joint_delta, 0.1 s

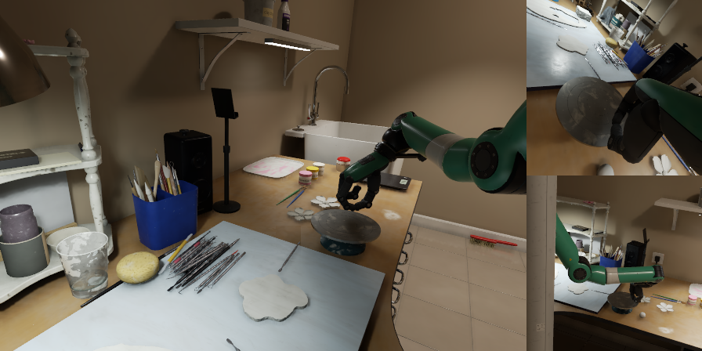R joints 104 26 68 40 -98 -94, 72 -561 76, 5 -1 -100, 99 -10 5, 0, tips 24 48 133, 28 67 135, 9 54 87. Camera 532 145 439, -25 -91 -32, -97 25 4

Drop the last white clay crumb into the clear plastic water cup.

R500509510502485513500t500501499i500499499m500500500
